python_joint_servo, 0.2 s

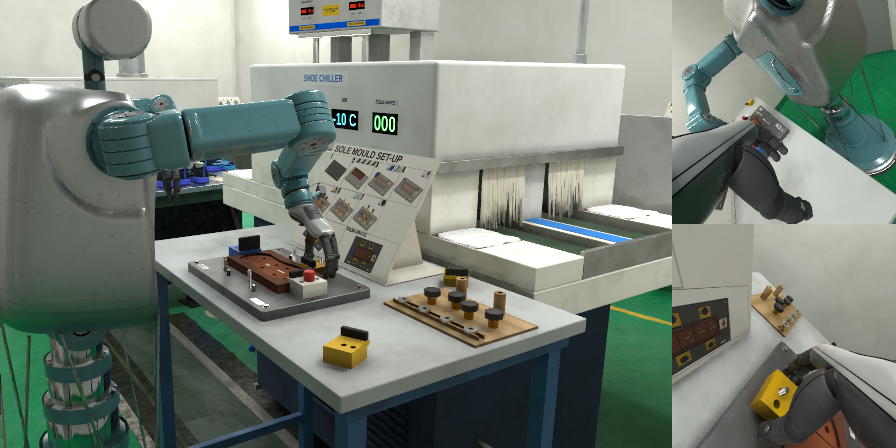R joints 106 13 -120 92 89 -98 166, 475 -159 38, 0 0 -100, 0 -100 0, 63, tips 15 8 124, 21 86 125, 4 86 125. L joints 94 90 -82 122 127 -80 -71, 315 321 153, 0 0 -100, 18 98 0, 68, tips 15 -5 125, 21 -88 125, 4 -88 125. Torso joints 292. Base. Camera -230 -1279 442, 54 81 -23, 83 -55 1
right.servo_j([1.858, 0.234, -2.096, 1.609, 1.557, -1.705, 2.901])
right.gripper.move(0.063)
right.move_thumb(0.015, 0.008, 0.124)
right.move_index(0.021, 0.086, 0.125)
right.move_middle(0.004, 0.086, 0.125)
left.servo_j([1.636, 1.576, -1.437, 2.125, 2.209, -1.391, -1.241])
left.gripper.move(0.068)
left.move_thumb(0.015, -0.005, 0.125)
left.move_index(0.021, -0.088, 0.125)
left.move_middle(0.004, -0.088, 0.125)
torso.move(0.292)
base.move(0.000, 0.000, 0.000)

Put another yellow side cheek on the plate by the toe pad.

right.servo_j([1.869, 0.238, -2.090, 1.615, 1.564, -1.713, 2.899])
right.gripper.move(0.064)
left.move_thumb(0.015, -0.004, 0.125)
left.move_index(0.021, -0.089, 0.125)
